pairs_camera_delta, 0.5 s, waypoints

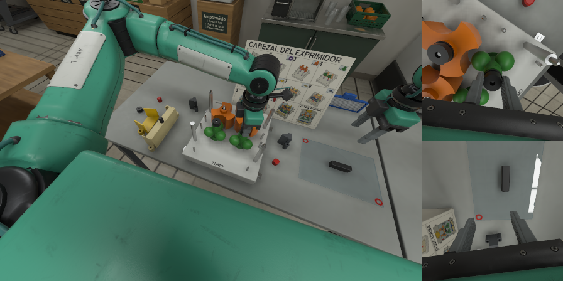R 483 -29 473, 0 54 84, -24 81 -53, 59. L 120 -39 515, 0 54 84, -4 84 -54, 29. Base. Camera 1383, 0 -54 -84

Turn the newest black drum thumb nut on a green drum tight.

R: position x=+0 y=+0 z=+0 rotation rx=+0.0 ry=+0.0 rz=-0.1 | L: position x=+0 y=+0 z=+0 rotation rx=-0.1 ry=+33.3 rz=+52.2 grip=-28 | base forward=+0 left=+0 turn_left=+0.0
